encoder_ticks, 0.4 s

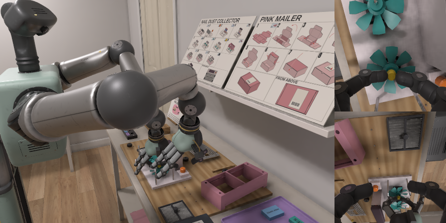R joints 126 61 -121 118 -71 23 -32, 465 -268 175, 1 25 -97, -100 1 0, 46, tips 0 -32 129, 23 100 132, 0 31 131, -23 100 131. L joints 112 -15 -119 92 -70 18 -2, 448 -59 66, 10 24 -97, 96 -27 3, 9, tips 0 16 129, 23 -91 138, 0 -11 131, -23 -90 138. Torso joints 662. Base. Camera 145 -936 614, 35 88 -32, 92 -39 -4
3482,2742,676,3390,1243,2312,1687,46,0,-32,129,23,100,132,0,31,131,-23,100,131,3326,1873,690,3096,1256,2257,2020,9,0,16,129,23,-91,138,0,-11,131,-23,-90,138,662,0,0,2048

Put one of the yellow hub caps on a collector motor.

3482,2742,676,3389,1243,2312,1687,46,0,-33,129,23,103,128,0,31,131,-23,103,128,3321,1871,687,3093,1259,2253,2020,9,0,17,129,23,-91,138,0,-12,131,-23,-90,138,662,0,0,2048
